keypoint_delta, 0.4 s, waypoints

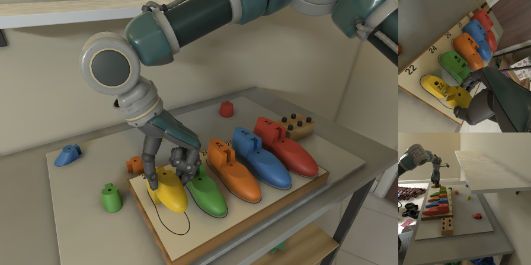R -58 305 320, -10 95 -29, 82 25 51, 35, tips 16 20 124, 25 70 125, 7 71 125, -10 43 56, -22 42 51. Base. Camera 1226, -1 54 84, 100 1 0

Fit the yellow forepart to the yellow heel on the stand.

R496500498524510515500498501t503532490i498483495m499484494r500500500l501499501 B500500500
